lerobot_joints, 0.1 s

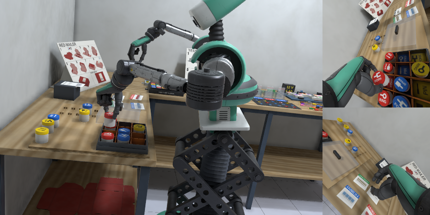R joints 83 101 -57 125 101 -65 2, 416 -341 1044, 1 0 -100, 91 41 1, 16, tips 15 31 124, 24 62 125, 6 62 125, -10 40 66, -22 39 59. L joints 77 85 -72 133 82 -51 5, 414 202 920, 1 0 -100, -72 69 -1, 26, tips 14 -18 124, 15 -73 126, 6 -45 62, -10 -43 56, -22 -42 51. Torso joints 221. Camera 169 1317 1298, 5 -96 -28, -99 -9 13
{"right_j1.pos": 83.2, "right_j2.pos": 101.3, "right_j3.pos": -57.3, "right_j4.pos": 125.2, "right_j5.pos": 101.3, "right_j6.pos": -64.8, "right_j7.pos": 1.8, "right_grip.pos": 17, "right_thumb_x.pos": 14.6, "right_thumb_y.pos": 31.2, "right_thumb_z.pos": 124.2, "right_index_x.pos": 23.7, "right_index_y.pos": 62.3, "right_index_z.pos": 125.4, "right_middle_x.pos": 6.4, "right_middle_y.pos": 62.3, "right_middle_z.pos": 125.2, "right_ring_x.pos": -10.0, "right_ring_y.pos": 40.1, "right_ring_z.pos": 66.1, "right_little_x.pos": -21.6, "right_little_y.pos": 38.8, "right_little_z.pos": 59.5, "left_j1.pos": 77.2, "left_j2.pos": 85.0, "left_j3.pos": -72.5, "left_j4.pos": 133.3, "left_j5.pos": 82.5, "left_j6.pos": -51.1, "left_j7.pos": 5.2, "left_grip.pos": 27, "left_thumb_x.pos": 14.5, "left_thumb_y.pos": -18.3, "left_thumb_z.pos": 124.1, "left_index_x.pos": 14.9, "left_index_y.pos": -72.9, "left_index_z.pos": 125.5, "left_middle_x.pos": 6.1, "left_middle_y.pos": -45.2, "left_middle_z.pos": 62.2, "left_ring_x.pos": -10.4, "left_ring_y.pos": -43.4, "left_ring_z.pos": 55.5, "left_little_x.pos": -21.9, "left_little_y.pos": -42.1, "left_little_z.pos": 50.6, "t1.pos": 220.8}

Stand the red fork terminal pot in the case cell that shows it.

{"right_j1.pos": 83.2, "right_j2.pos": 101.4, "right_j3.pos": -57.3, "right_j4.pos": 125.3, "right_j5.pos": 101.3, "right_j6.pos": -64.8, "right_j7.pos": 1.8, "right_grip.pos": 17, "right_thumb_x.pos": 14.7, "right_thumb_y.pos": 31.8, "right_thumb_z.pos": 124.3, "right_index_x.pos": 23.7, "right_index_y.pos": 61.7, "right_index_z.pos": 125.4, "right_middle_x.pos": 6.4, "right_middle_y.pos": 61.5, "right_middle_z.pos": 125.2, "right_ring_x.pos": -10.1, "right_ring_y.pos": 40.2, "right_ring_z.pos": 66.3, "right_little_x.pos": -21.4, "right_little_y.pos": 38.8, "right_little_z.pos": 59.5, "left_j1.pos": 77.0, "left_j2.pos": 85.4, "left_j3.pos": -72.5, "left_j4.pos": 133.6, "left_j5.pos": 82.7, "left_j6.pos": -51.0, "left_j7.pos": 5.0, "left_grip.pos": 11, "left_thumb_x.pos": 15.2, "left_thumb_y.pos": -30.3, "left_thumb_z.pos": 122.1, "left_index_x.pos": 16.2, "left_index_y.pos": -61.0, "left_index_z.pos": 123.5, "left_middle_x.pos": 6.1, "left_middle_y.pos": -44.4, "left_middle_z.pos": 62.7, "left_ring_x.pos": -10.6, "left_ring_y.pos": -43.7, "left_ring_z.pos": 55.3, "left_little_x.pos": -21.5, "left_little_y.pos": -42.0, "left_little_z.pos": 50.5, "t1.pos": 220.8}
